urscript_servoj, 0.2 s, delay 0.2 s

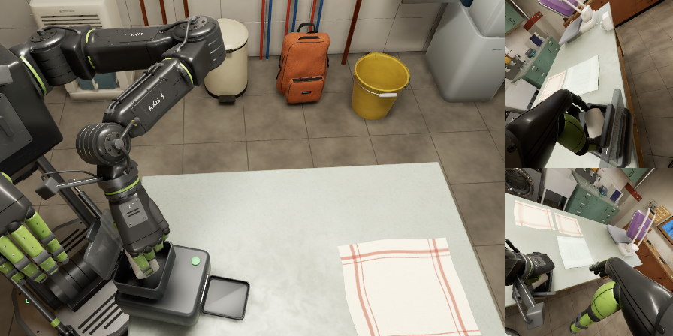R joints 135 25 -89 99 -83 93 -106, 424 -46 1241, 0 0 -100, 100 0 0, 96, tips 15 -12 123, 21 106 124, 4 106 125, -13 107 122, -28 104 102. L joints 104 38 -90 117 72 -74 66, 462 63 1040, -2 -2 -100, -95 31 1, 35, tips 15 -12 124, 15 -79 126, 6 -45 63, -10 -43 56, -22 -42 51. Torso joints 397. Camera 808 -54 1767, -36 44 -82, 76 65 2
servoj([2.3502, 0.4431, -1.5523, 1.7359, -1.4405, 1.6249, -1.8435]) # right
rq_move(0) # right
set_thumb([0.015, -0.012, 0.123]) # right
set_index([0.021, 0.106, 0.124]) # right
set_middle([0.004, 0.106, 0.125]) # right
set_ring([-0.013, 0.107, 0.122]) # right
set_little([-0.028, 0.104, 0.102]) # right
servoj([1.8212, 0.6590, -1.5792, 2.0388, 1.2519, -1.2949, 1.1468]) # left
rq_move(162) # left
set_thumb([0.015, -0.012, 0.124]) # left
set_index([0.015, -0.079, 0.126]) # left
set_middle([0.006, -0.045, 0.063]) # left
set_ring([-0.010, -0.043, 0.056]) # left
set_little([-0.022, -0.042, 0.051]) # left
set_torso([0.397])

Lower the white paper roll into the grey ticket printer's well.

servoj([2.3522, 0.4419, -1.5510, 1.7316, -1.4386, 1.6272, -1.8464]) # right
servoj([1.7964, 0.6603, -1.6353, 2.0561, 1.1919, -1.2493, 1.1824]) # left
rq_move(202) # left
set_thumb([0.016, -0.027, 0.123]) # left
set_index([0.017, -0.063, 0.123]) # left
set_ring([-0.010, -0.044, 0.056]) # left
set_little([-0.021, -0.041, 0.051]) # left
set_torso([0.396])
